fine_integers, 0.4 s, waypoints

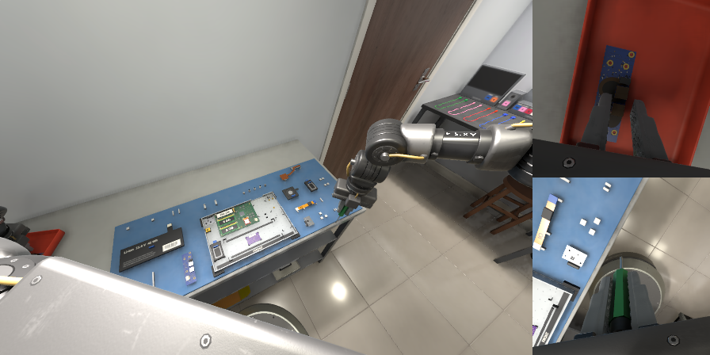R 506 -159 167, 0 0 -100, -15 -99 0, 16. L 136 922 32, -11 25 -96, 92 40 0, 22. Base. Head 14 48. Camera 127 20 693, 65 16 -74, 24 -97 0
50582,-15909,16732,-31308,2402,30,1563,13608,92244,3225,-15875,-24308,-2228,2183,0,0,0,2431,8364

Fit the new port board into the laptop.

50560,-15954,16743,-31301,2401,29,0,14654,89350,9467,-16902,-23757,-2142,1883,-1,0,2,2411,8365
